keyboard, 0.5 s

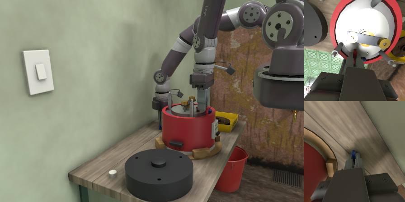R 41 378 1018, 0 100 0, -50 0 87, 10. L 175 234 800, 0 100 1, 50 -1 87, 10. Base. Camera 402, -1 25 97, 100 3 0

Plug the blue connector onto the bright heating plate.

R> r10 x10 L> r10 z17
